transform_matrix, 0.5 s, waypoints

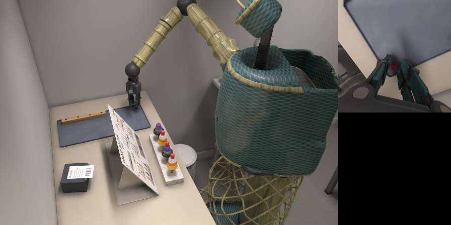R 615 -454 943, 0 0 -100, 91 -42 0, 27. Base. Camera 453 1080 2058, -3 -79 -61, -100 3 1
matrix: 0.425 0.905 0.003 0.615 0.905 -0.425 0.000 -0.454 0.002 0.003 -1.000 0.943; gripper: 0.027
base: 0.000 0.000 0.000

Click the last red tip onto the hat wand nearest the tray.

matrix: 0.425 0.905 0.003 0.616 0.905 -0.425 0.000 -0.453 0.001 0.003 -1.000 0.905
